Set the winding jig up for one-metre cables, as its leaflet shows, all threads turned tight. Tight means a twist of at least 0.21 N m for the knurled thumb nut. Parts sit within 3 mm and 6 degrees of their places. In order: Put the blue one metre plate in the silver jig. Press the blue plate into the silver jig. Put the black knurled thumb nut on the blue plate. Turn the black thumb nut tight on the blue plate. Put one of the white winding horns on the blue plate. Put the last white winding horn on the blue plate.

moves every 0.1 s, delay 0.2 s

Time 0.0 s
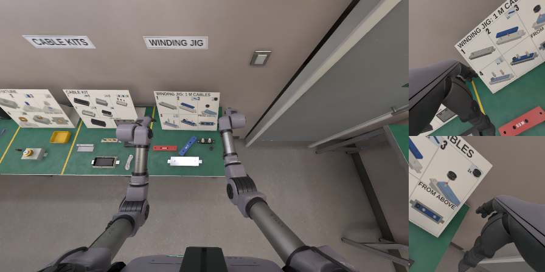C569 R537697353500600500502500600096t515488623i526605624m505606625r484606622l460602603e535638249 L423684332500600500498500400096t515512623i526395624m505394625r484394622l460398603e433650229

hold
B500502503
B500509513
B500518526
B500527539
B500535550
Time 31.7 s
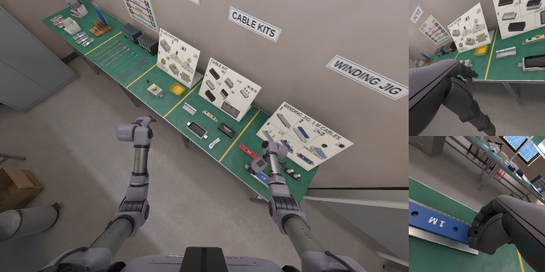C569 R580732278500600500422499437022t515528624i522564625m505565625r489540564l473538558e572648230 L420685331500600500498500400096t515512623i526395624m505394625r484394622l460398603e430651228

R499501500500536499500t501512497i499493498m500494498r500500497l500500498
R499501500500548499500t501513497r500500497l500500498
R499500500501557500500t501514496m500493497l500501498
R499500501501559501500t502516495i499492497m500492497r500501498l500501498
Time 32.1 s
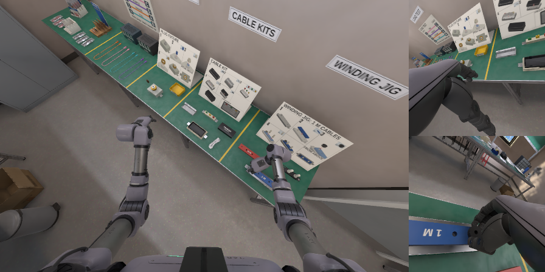C569 R579732278501600499402501479022t515528624i522564625m505565625r489540559l473538555e579649220 L420685331500600500498500400096t515512623i526395624m505394625r484394622l460398603e429651228

R499500501501559501500r500501498l500501498
R499500501501559500500i499493498l500501498
R499500501502559500500r500501499
R499500502502558500500
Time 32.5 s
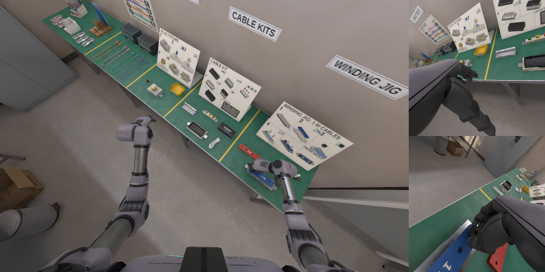C570 R579732279500600498419501559022t515528624i522564625m505565625r488541557l473539552e583649197 L420685331500600500498500400096t515512623i526395624m505394625r484394622l460398603e429651229

R499500502502556499500
R499500502501551499500t501515496r500502499l500501499
R499500502501547499500
R500500502501546499500
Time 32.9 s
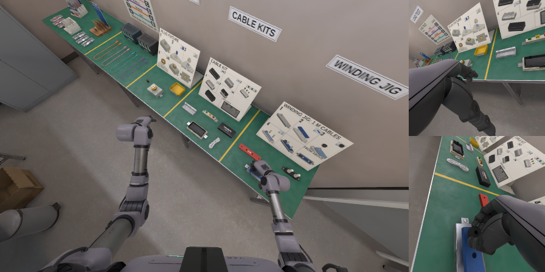C570 R579732279499600499485501599022t515528624i522564625m505565625r488542556l472539551e569651184 L420685331500600500498500400096t515512623i526395624m505394625r484394622l460398603e429651229

R499500502500546498500
R500500502500547498500
R500500502500550498500
R500500502500554499500
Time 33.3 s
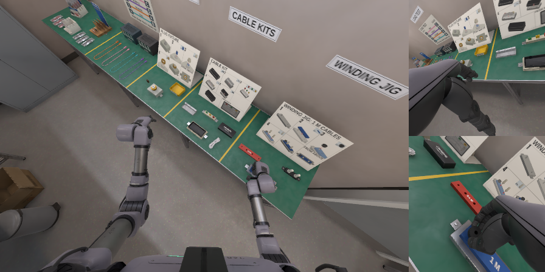C570 R579732279499600500549501587022t515528624i522564625m505565625r488543556l472540550e554653184 L420685331500600500498500400096t515512623i526395624m505394625r484394622l460398603e430651228

R501500502500555499500
R501500501500558499500
R501500501499559499500
R501500501499559499500
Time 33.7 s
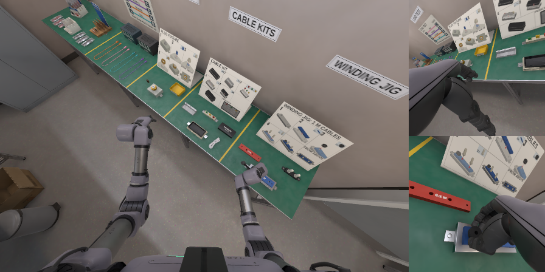C570 R579732279499600501593501536022t514527624i522563625m505565625r488543556l472540550e547654193 L420685331500600500498500400096t515512623i526395624m505394625r484394622l460398603e430651228

R500500501499559499500
R500499500498554499500t503517495
R500499500498543500500
R500499501498528500500
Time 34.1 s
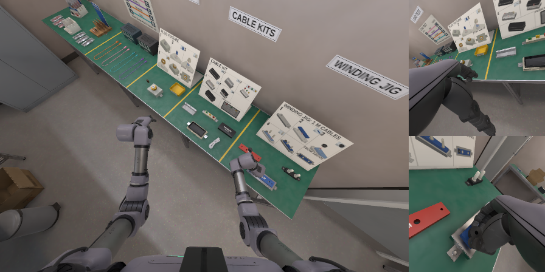C570 R580732279500600502585501447022t514528624i522564625m505565625r488543556l472540550e545654218 L420685331500600500498500400096t515512623i526395624m505394625r484394622l460398603e430651228

R500500501499513500500
hold
hold
hold
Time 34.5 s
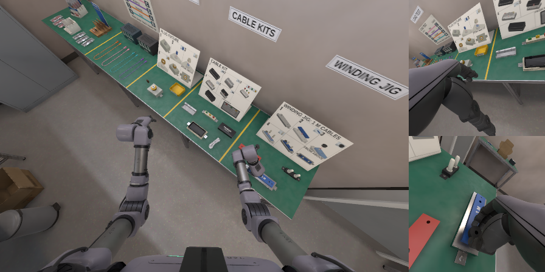C569 R580732279500600500569500427022t514528624i522564625m505565625r488543556l472540550e547652224 L420685331500600500498500400096t515512623i526395624m505394625r484394622l460398603e430651228

Rt502509498i500496499m500496499
Rt500501500i500499500m500499500
R500500501500498500500t500499500i500501500m500501500
R500500501500494500500
R500500500500483500500t500499500i500501500m500501500
R500500500500471500500t500499500i500501500
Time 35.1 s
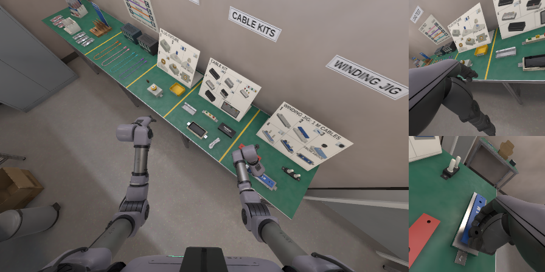C569 R580732280500600500571500430025t514527624i522565625m505567625r488543556l472540550e546652224 L420685331500600500498500400096t515512623i526395624m505394625r484394622l460398603e430651228

R499500499500458500500t500496500i500504500m500504500
R499500500500449500500t500496500i501506500r500498504l500498504
R498501499500444500500t501497500r500497506l500499504
R499500499501442500500r500498507l500499504
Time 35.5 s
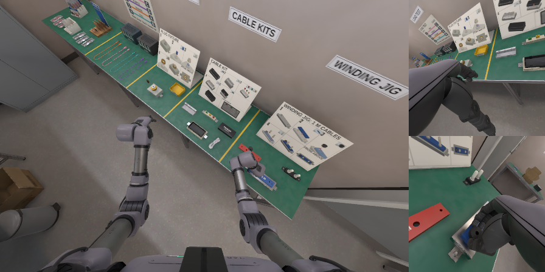C569 R580732280500600500598500478031t514524624i522569625m505571625r488543556l472540551e543654210 L420685331500600500498500400096t515512623i526395624m505394625r484394622l460398603e430651228

R499500499501441500500r500499506l500499505
R500500499501443500500t500499500
R500500500501446500500r500500503l500499504
R500499499501448500500
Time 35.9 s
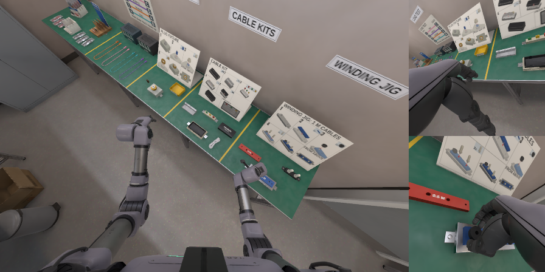C570 R579732280500600499582501557034t515522624i523572625m505572625r489540564l473538558e548654191 L420685331500600500498500400096t515512623i526395624m505394625r484394622l460398603e430651229

R500499499501451500500r500500501
R500499499501455501500
R500500499501454501500
R500500499500454501500
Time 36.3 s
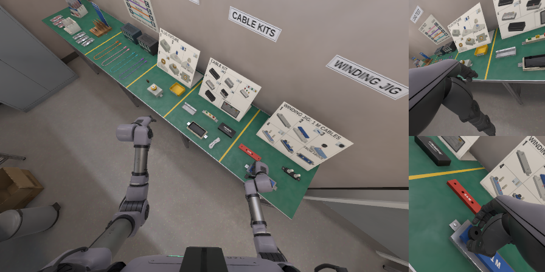C570 R579732279500600499525500597035t515522624i523572625m505572625r489540566l473537560e558652183 L420685331500600500498500400096t515512623i526395624m505394625r484394622l460398603e430651229

R500500499500452501500
R500499500500449501500
R500499500500446501500
R500498500499443502500
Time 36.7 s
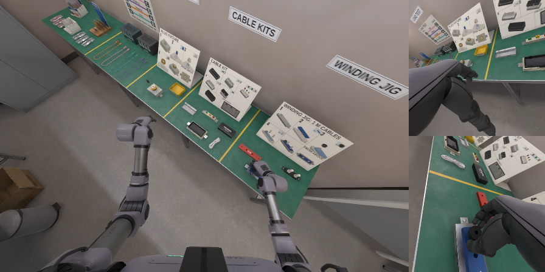C569 R579732279501600500467500595035t515522624i523572625m505572625r489540566l473537560e571651184 L420685331500600500498500400096t515512623i526395624m505394625r484394622l460398603e430651228

R501498500499442502500
R501499500499441502500
R501499499499441501500
R500499500499443501500
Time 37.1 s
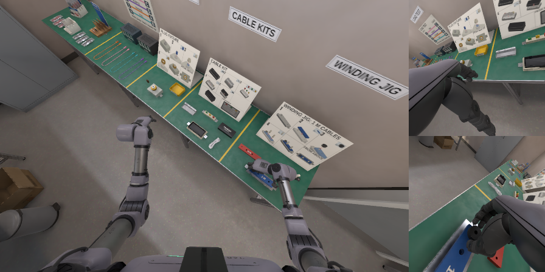C569 R579732279501600501405501531035t515522624i523572625m505572625r489540566l473537560e584649204 L420685331500600500498500400096t515512623i526395624m505394625r484394622l460398603e430651228

R500499500498443501500
R500499501498450500500
R500498500498462500500
R500499499498476500500
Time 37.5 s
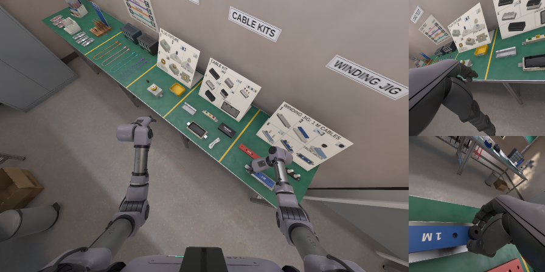C569 R580732279500600501408500462035t515522624i523572625m505572625r489540566l473537560e578649221 L420685331500600500498500400096t515512623i526395624m505394625r484394622l460398603e430651228

hold
hold
hold
Rm500499500
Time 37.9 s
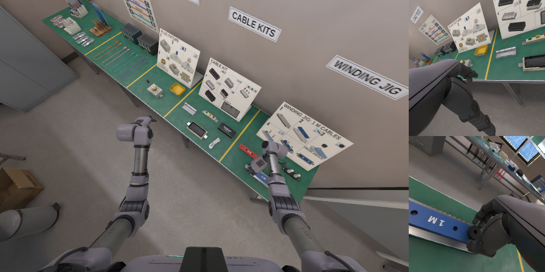C569 R580732279500600500422500437035t515522624i523572625m505572625r489540566l473537560e572648231 L420685331500600500498500400096t515512623i526395624m505394625r484394622l460398603e430651228

Rt500503500i500496500m500496500
Rt500504500i500495500m500495500
Rt500504500m500495500
Rt500503500i500495500m500495500
Rt500503500i500495500m500495500
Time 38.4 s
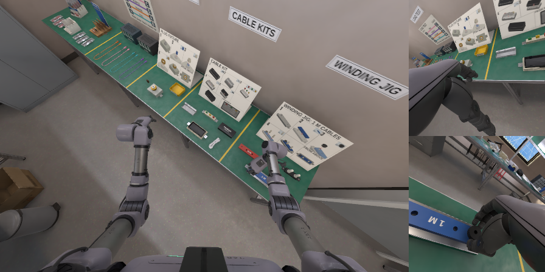C569 R580732279500600500422500438028t515525624i522568625m505567625r489540566l473537560e572648231 L420685331500600500498500400096t515512623i526395624m505394625r484394622l460398603e430651228

Rt500500501i500498500m500499500
Rt500504499i500498499m500498498r500500499l500500499
Rt501511497i500495498m500495497r500500497l500500498
Rt502517495i499492498m500492497l500500497
Rr500500497
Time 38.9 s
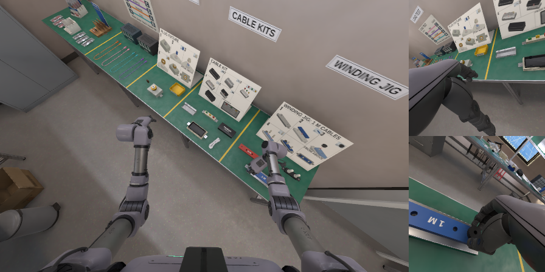C569 R580732279500600500422499438024t515526624i522566625m505565625r489540566l473537559e572648231 L420685331500600500498500400096t515512623i526395624m505394625r484394622l460398603e430651228

R500500500500508500500i499491498m500492498r500500497l500500498
R500500500500520500500t501516496m500492497l500500498
R500500499500535499500r500500497l500500498
R500500499501548499500l500500498
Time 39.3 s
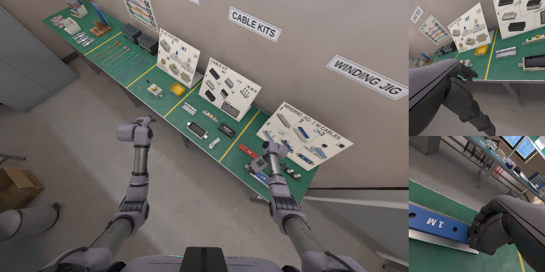C569 R580732279500600499414500449022t515528624i522565625m505564625r489540561l473537556e574649228 L420685331500600500498500400096t515512623i526395624m505394625r484394622l460398603e430651228

R499500499501557500500r500501497l500501498
R499500500501558501500
R499501500501558501500
R499501500501559500500t504516495r500501498l500501498
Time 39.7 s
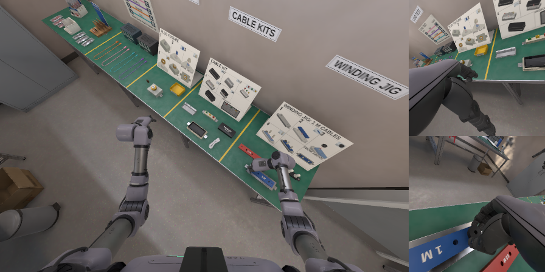C569 R579732279501600499402501520021t513527624i522564625m505563625r488541558l473538553e583649208 L420685331500600500498500400096t515512623i526395624m505394625r484394622l460398603e429651228

R499500501501559500500
R499500501501559500500
R499500501502556500500
R499500501502551499500
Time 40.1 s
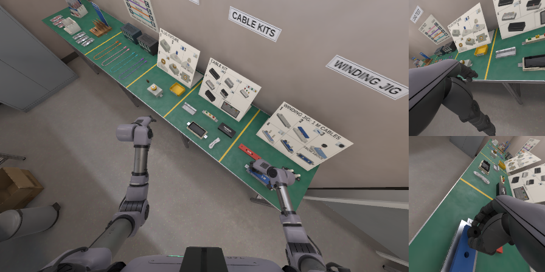C569 R579732279500600498450501586021t515527624i522564625m505563625r488542556l472539551e578649189 L420685331500600500498500400096t515512623i526395624m505394625r484394622l460398603e429651228

R499500501501548499500
R498500501501547499500m500494498r500501500l500501499
R498500501501545499500
R499500502500547499500
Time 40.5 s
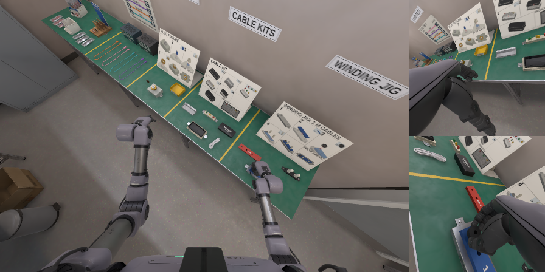C570 R579732279499600500518501598022t515527624i522564625m505563625r488542556l472539551e561652183 L420685331500600500498500400096t515512623i526395624m505394625r484394622l460398603e430651228

R499500502500550499500
R499500502500554499500
R500500502500556499500
R500500502500558499500
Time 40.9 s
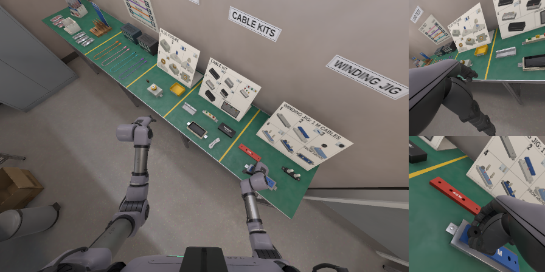C570 R579732279499600500572501570022t514527624i522564625m505563625r488543556l472540550e552653186 L420685331500600500498500400096t515512623i526395624m505394625r484394622l460398603e430651228

R500500502499559499500
R500500502499560499500
R500500502499559499500
R501499501499554500500
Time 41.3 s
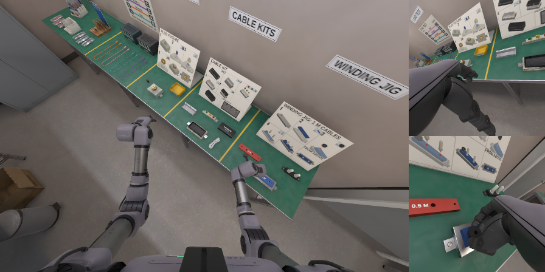C570 R580732279499600501599501484022t514527624i522564625m505563625r488543556l472540550e543654207 L420685331500600500498500400096t515512623i526395624m505394625r484394622l460398603e430651228

R501499501499543500500t505517496m500493498
R501499502499528500500
R500499502499514500500
hold
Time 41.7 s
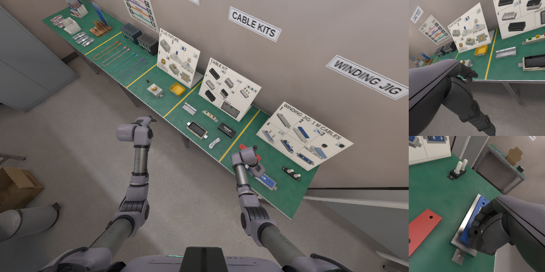C569 R580732279500600501571500430022t514528624i522564625m505564625r488543556l472540550e546653223 L420685331500600500498500400096t515512623i526395624m505394625r484394622l460398603e430651228

R501500502
hold
Rt502509498i500495499m500496499
Rt500501500i500499500m500499500
R501500502500498500500t500499500i500501500m500501500
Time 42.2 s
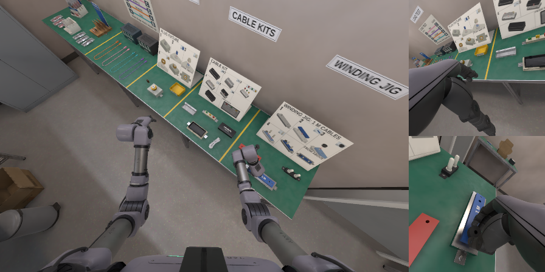C570 R580732279500600500569500427022t515527624i522565626m505564626r488543556l472540550e547652224 L420685331500600500498500400096t515512623i526395624m505394625r484394622l460398603e430651228

R501500502500496500500
R500500502500490500500t501500500i500501500m500501500
R500500502500479500500t501499500i500501500m500501500
R500500501500466500500t501496500i500504500m500504500
R499500500500453500500t500495500i501506500m500506499r500498504l500498504
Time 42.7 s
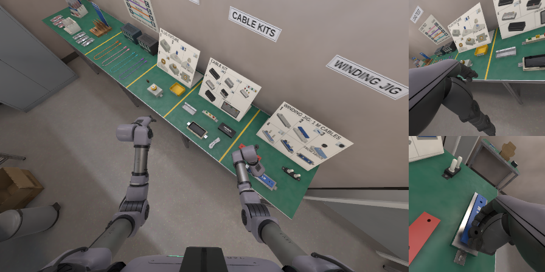C570 R580732279500600500576500434026t515526624i522566626m505567626r488543556l472540550e545653221 L420685331500600500498500400096t515512623i526395624m505394625r484394622l460398603e430651229

R498500499500445500500t500497500m500506499r500497506l500499504
R498500499500443500500i500502500m500503500r500497507l500499504
R499500500501442500500m500500501r500499506l500499505
R499500500501441500500m500499500
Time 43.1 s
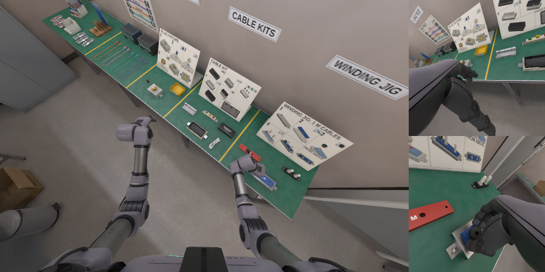C569 R580732280499600499600500496036t515522624i523572626m505573625r489541561l473539554e544655203 L420685331500600500498500400096t515512623i526395624m505394625r484394622l460398603e430651228

R499500499501443500500l500499504
R499500499501446500500r500500501
R500500499501450500500
R500500499501453501500
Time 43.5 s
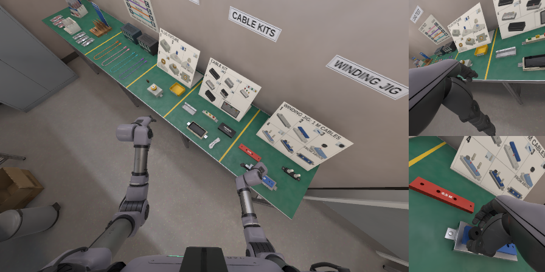C569 R579732280500600499571501571035t515522624i523572626m505572625r489540565l473537559e551653187 L420685331500600500498500400096t515512623i526395624m505394625r484394622l460398603e430651229

R501499499501455501500
R500499499500455501500
R500500499500453501500
R499500499500451501500
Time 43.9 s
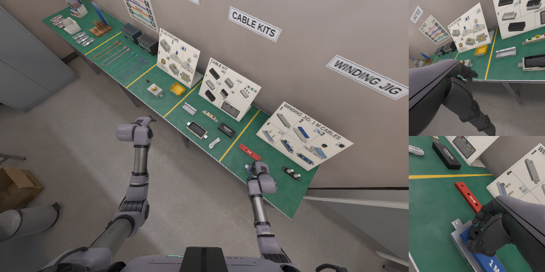C569 R579732279500600500511500599035t515522624i523572626m505572625r489540566l473537560e564651183 L420685331500600500498500400096t515512623i526395624m505394625r484394622l460398603e430651228

R500499499500447501500
R500499500499445501500
R501499500499442502500
R500499500499442502500
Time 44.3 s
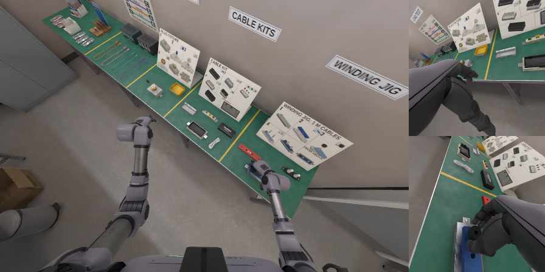C569 R579733279501600500452501588035t515522624i523572626m505572625r489540566l473537560e577650187 L420685331500600500498500400096t515512623i526395624m505394625r484394622l460398603e430651228

R500499500499442502500
R500499500499441501500
R501499500499442501500
R501499500498445501500
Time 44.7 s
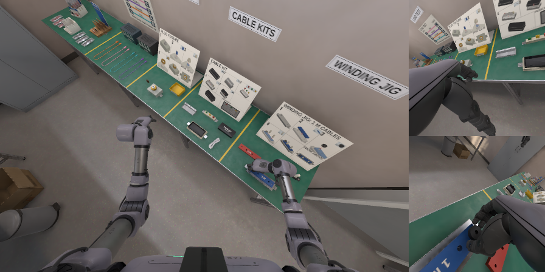C570 R579732279501600501401501513035t515522624i523572626m505572625r489540566l473537560e582649212 L420685331500600500498500400096t515512623i526395624m505394625r484394622l460398603e430651228

R500499500498454500500
R499499500498468500500
R499499499498482500500
hold
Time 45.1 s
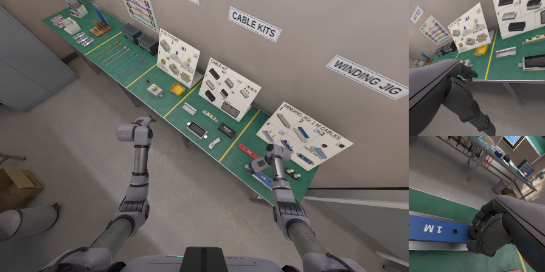C569 R580732279500600501416501445035t515522624i523572626m505572625r489540566l473537560e573649229 L420685331500600500498500400096t515512623i526395624m505394625r484394622l460398603e430651228

hold
hold
Rt500502500i500497500m500498500
R500500500t500505500i499494500m500495500
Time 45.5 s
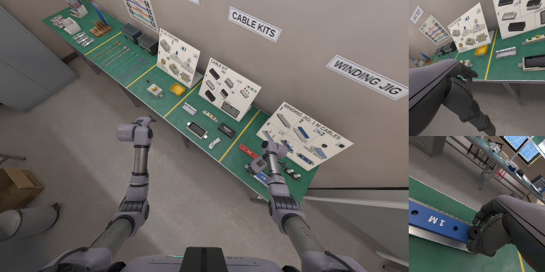C569 R580732278500600500422500437035t515522624i523572626m505572625r489540566l473537560e572648231 L420685331500600500498500400096t515512623i526395624m505394625r484394622l460398603e430651228

Ri499494500
Rt500505500i499493499m500495500
Rt500499500i499493499m500495500
Rt500499500i500498500m500495500
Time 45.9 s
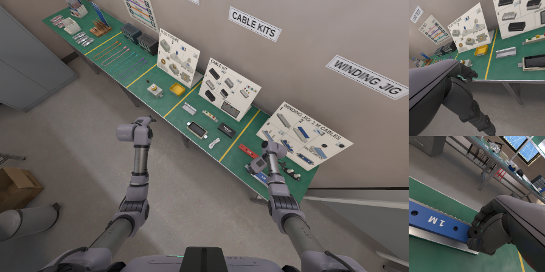C569 R580732279500600499422499437026t515526624i522566626m505567625r489540566l473537560e572648231 L420685331500600500498500400096t515512623i526395624m505394625r484394622l460398603e430651228

Rm500495500
Rt501507499i500497499m500499499
Rt501513497i500494498m500496498r500500497l500500498
Rt501518495i499491497m500493496
R500500500500502500500t501512497i499493498m500495498r500500497l500500497
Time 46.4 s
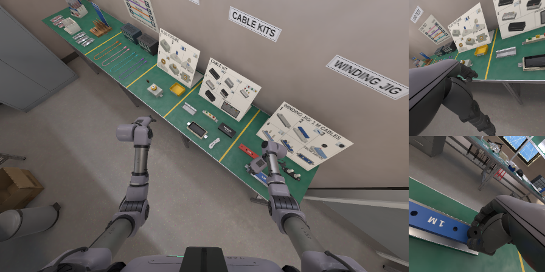C569 R579732278500600499422499437023t515526624i522564626m505564625r489540565l473537559e572648231 L420685331500600500498500400096t515512623i526395624m505394625r484394622l460398603e430651228

R500500500500513500500m500495498r500500497
R500500500500526499500l500500498
R500500500501541499500r500500497l500500498
R499501500501552500500t502512497r500501497l500500498
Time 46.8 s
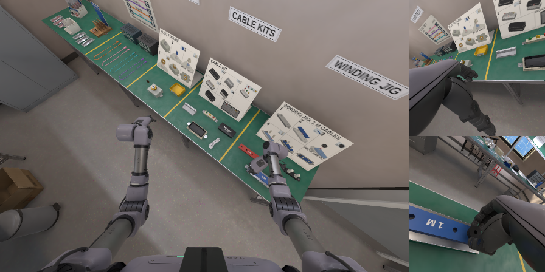C569 R579732278500600499412500453022t514527624i522564625m505564625r489540561l473537556e575649227 L420685331500600500498500400096t515512623i526395624m505394625r484394622l460398603e430651228

R499500500501558501500t502514497i499491498m500494498l500500498
R499500500501560501500t502516496i499491497m500493497r500501498l500501498
R499501500501559500500i499490497r500501498l500501498
R499501500501559500500t502517495l500501498
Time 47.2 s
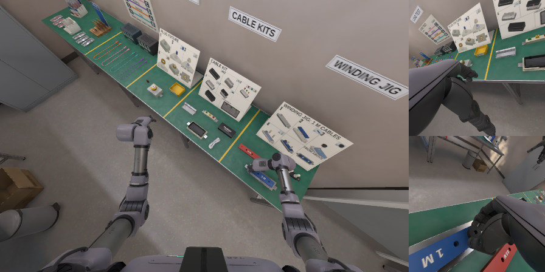C569 R579732279501600499404501529022t514527624i522564626m505563625r488541558l473538554e583649206 L420685331500600500498500400096t515512623i526395624m505394625r484394622l460398603e429651228

R499500500501559500500r500501499
R499500501502558500500
R499500501502553500500t503516496r500501499l500501499
R499500501501549499500
